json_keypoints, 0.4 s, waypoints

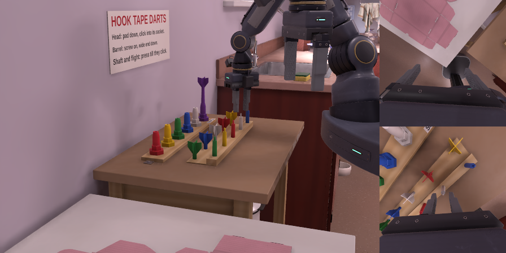R 345 -392 937, 1 0 -100, -94 -33 0, 30. L 431 270 1139, 0 0 -100, 0 -100 0, 110. Camera 781 1034 1266, -17 -95 -26, -98 18 0
{"right": {"points": [344.8, -392.1, 1056.6, 369.1, -384.2, 936.7, 321.9, -400.6, 936.5]}, "left": {"points": [431.3, 270.0, 1259.3, 431.0, 205.1, 1139.3, 431.0, 335.1, 1139.3]}}

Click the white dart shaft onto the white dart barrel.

{"right": {"points": [345.0, -393.4, 1016.0, 368.5, -385.3, 896.0, 321.3, -401.8, 896.0]}, "left": {"points": [431.0, 270.0, 1259.4, 430.8, 205.1, 1139.4, 430.9, 335.1, 1139.4]}}
